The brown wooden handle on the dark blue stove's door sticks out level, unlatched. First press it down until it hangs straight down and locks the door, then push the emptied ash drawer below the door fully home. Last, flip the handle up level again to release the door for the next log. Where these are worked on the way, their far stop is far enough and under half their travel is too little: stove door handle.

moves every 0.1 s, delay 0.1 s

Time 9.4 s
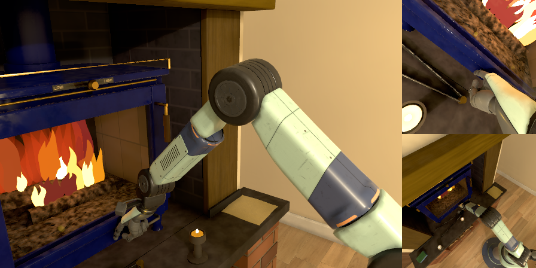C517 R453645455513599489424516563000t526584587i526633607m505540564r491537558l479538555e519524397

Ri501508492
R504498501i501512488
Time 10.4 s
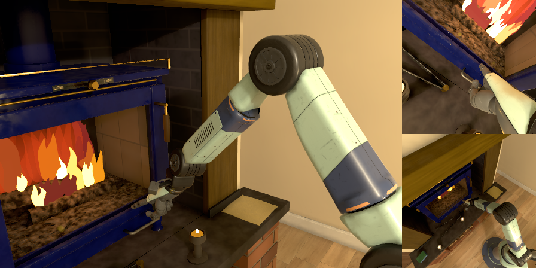C517 R472631465504600496423506564000t526584587i526651585m505540564r491537558l479538555e537513401

R535467536508500510500i501493509
R533466537508500510500i501496505
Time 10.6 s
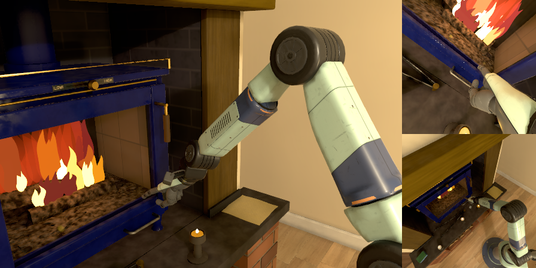C517 R480624473497600503423496564000t526584587i527645594m505540564r491537558l479538555e553509406

R530464538507500510500
R528462537507500510500
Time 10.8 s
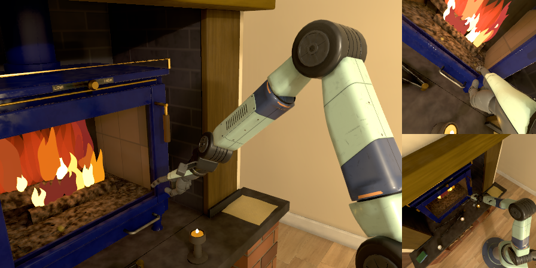C517 R485618479491599508424488564000t526584587i527644596m505540564r491537558l479538555e564508409

R525460536507500510500i500500501
R522456534506500509500
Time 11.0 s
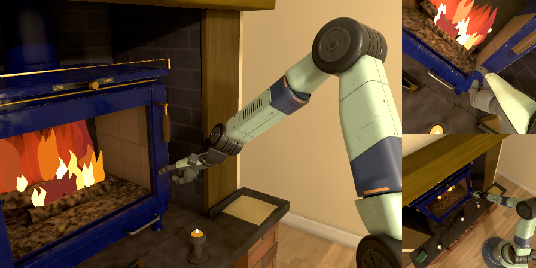C517 R488613484487599511424483563000t526584587i527644596m505540564r491537558l479538555e569508410

R518452532505500507500
R511450524504500505500
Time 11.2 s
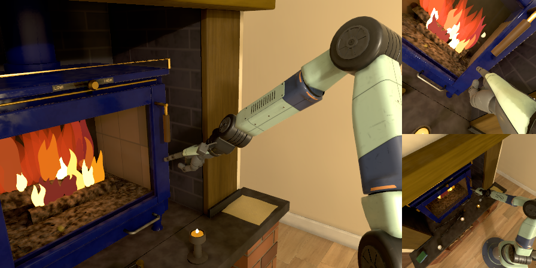C517 R492605490482597515425477562000t526584587i527644596m505540564r491537558l479538555e578508411

R504451514
R497459502
